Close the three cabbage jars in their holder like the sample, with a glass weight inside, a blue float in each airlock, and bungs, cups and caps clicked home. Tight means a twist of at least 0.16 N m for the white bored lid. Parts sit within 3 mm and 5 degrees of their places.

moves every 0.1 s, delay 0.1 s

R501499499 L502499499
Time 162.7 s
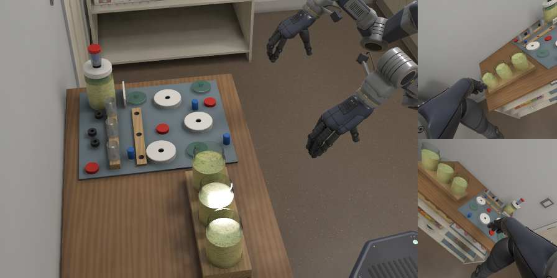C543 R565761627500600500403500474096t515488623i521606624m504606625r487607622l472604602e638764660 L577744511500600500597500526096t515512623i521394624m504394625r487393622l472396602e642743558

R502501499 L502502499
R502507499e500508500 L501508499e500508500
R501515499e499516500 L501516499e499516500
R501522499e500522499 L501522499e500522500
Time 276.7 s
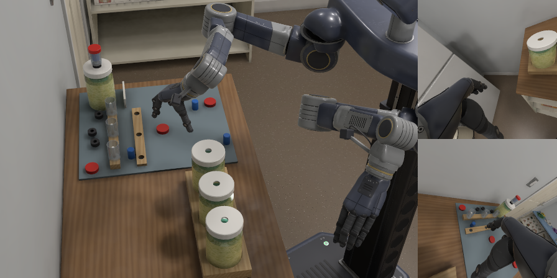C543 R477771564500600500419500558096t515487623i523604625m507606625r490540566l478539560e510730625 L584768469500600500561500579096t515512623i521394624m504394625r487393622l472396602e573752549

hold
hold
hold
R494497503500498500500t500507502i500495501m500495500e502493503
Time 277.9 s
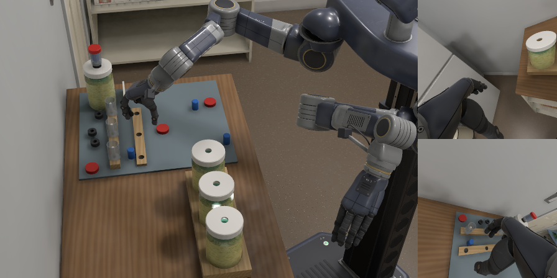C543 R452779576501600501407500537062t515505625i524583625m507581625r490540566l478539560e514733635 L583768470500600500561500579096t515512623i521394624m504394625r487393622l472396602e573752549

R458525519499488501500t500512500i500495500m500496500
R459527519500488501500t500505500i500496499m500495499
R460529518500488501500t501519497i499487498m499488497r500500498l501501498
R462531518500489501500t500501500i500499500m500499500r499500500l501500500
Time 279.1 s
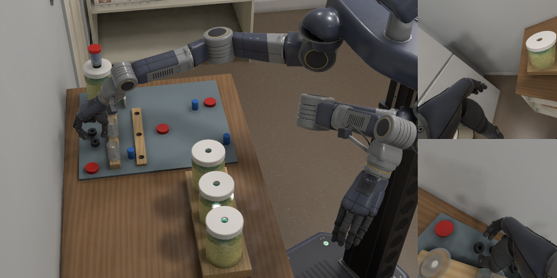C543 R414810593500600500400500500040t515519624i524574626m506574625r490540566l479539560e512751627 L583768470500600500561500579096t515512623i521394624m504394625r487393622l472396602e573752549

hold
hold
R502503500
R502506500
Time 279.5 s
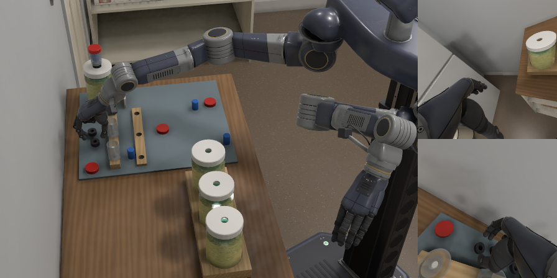C543 R414810593500600500400500500040t515519624i524574626m506574625r490540566l479539560e512752626 L583768470500600500561500579096t515512623i521394624m504394625r487393622l472396602e573752549

R502509499
R502509499
R502507500
R502504500
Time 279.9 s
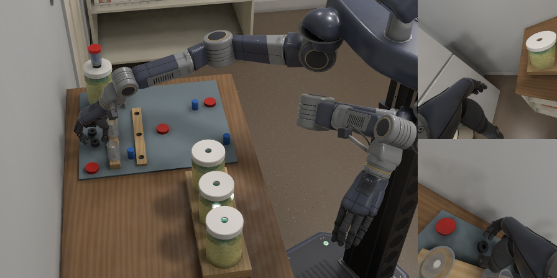C543 R414815593500600500400500500040t515519624i524574626m506574625r490540566l479539560e512754626 L583768470500600500561500579096t515512623i521394624m504394625r487393622l472396602e573752549

R502502500
hold
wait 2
R501500500t500505500i500494500m500495500
R501501500
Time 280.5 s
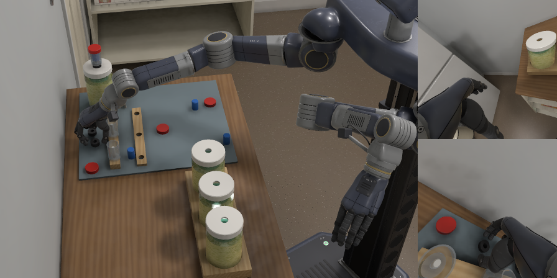C543 R414816593500600500400500500040t515519624i524574626m506574625r490540566l479539560e512754625 L583768470500600500561500579096t515512623i521394624m504394625r487393622l472396602e573752549

Ri500494500m500495500
Rt500503500i500494500m500495500
R502499500t500503500i500494500m500495500
Rt500503500i500494500m500495500
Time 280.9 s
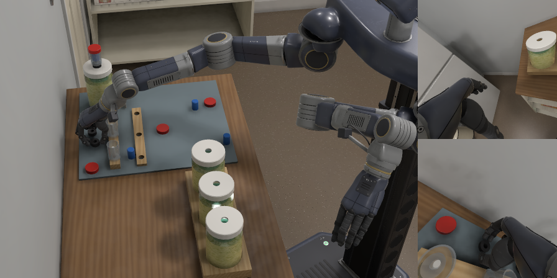C543 R414817593500600500400500500028t515524624i524566626m506568625r490540566l479539560e512755625 L583768470500600500561500579096t515512623i521394624m504394625r487393622l472396602e573752549

Rt500503500i500494500m500495500
Rt500499500i500499499m500495500
Rt500503499i500497499m500499499
R502498499t501512497i499494498m500497498r500500498l500501498
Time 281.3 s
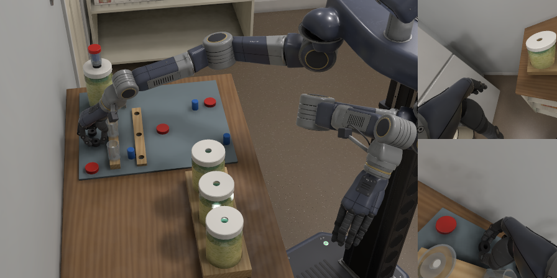C543 R414817593500600500400500500022t515525624i524561626m506563626r490540566l479539560e512755625 L583768470500600500561500579096t515512623i521394624m504394625r487393622l472396602e573752549

R502493499t502519495i499491498m500494497r500500497l500500497
R503486499500499500500t501514497i499493498m500494498r500500497l501500497
R507477495500497500500t501513497i498492498m500493498r500500497l501500497
R511470489500495500500i498492497m499493497r500500497e501485510
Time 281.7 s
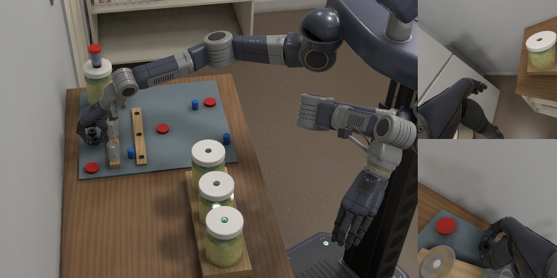C543 R414814593500600500400500500019t515528624i524560626m507563625r490540563l479539557e512754626 L583768470500600500561500579096t515512623i521394624m504394625r487393622l472396602e573752549

R518464481500491500500t502514496r500500497l500500498
R525463474500488500500t502516496m499493497r500500497l500500498
R529465469499485500500t502517495i498492497m500493497l500501498
R532469466500483500500t502519495i498491497m500492497r500501497l500501498e503490509
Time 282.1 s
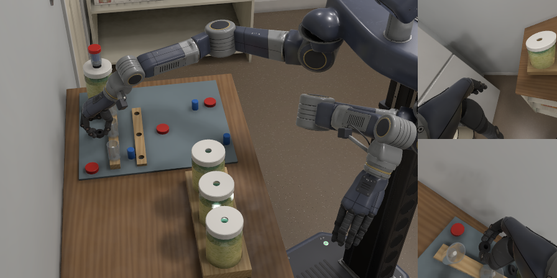C543 R421800585500600500401500487019t515527624i524560625m506562625r490540560l479539554e513748632 L583768470500600500561500579096t515512623i521394624m504394625r487393622l472396602e573752549

R534473463500482500500i498490497l500501498e502490506
R535476462500482499500e500493501
R535478461500482499500m500491496r500501499l500501499e500494500
R536480461499481500500e497494496
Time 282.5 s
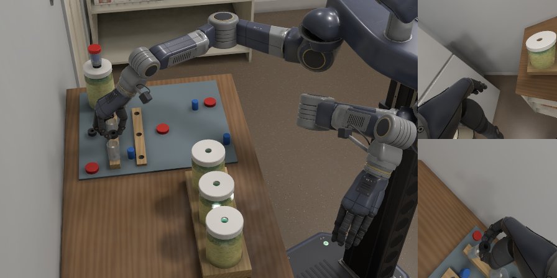C543 R435788570500600500408500462019t515528624i523560626m506563625r490541557l478541552e515743636 L583768470500600500561500579096t515512623i521394624m504394625r487393622l472396602e573751549

R536482461500481499500e497496494
R536482460500481499500t501519494r499502499e495496490
R537484460500481500500e494497488
R536486461500482500500e494497487
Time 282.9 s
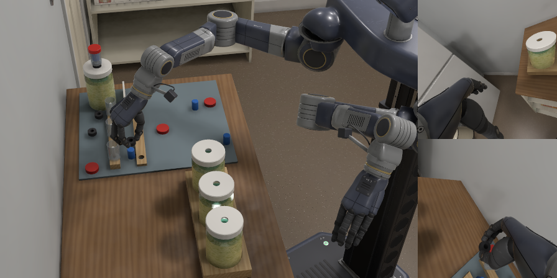C543 R451780552500600500422500437019t515528624i523560626m506562625r490542556l478541551e513741634 L583768470500600500561500579096t515512623i521394624m504394625r487393622l472396602e573752549

R536487461500482499500e493496484
R536487460499481500500e492498480
R537488460499481500500e492499478
R537490461500481500500e492498476
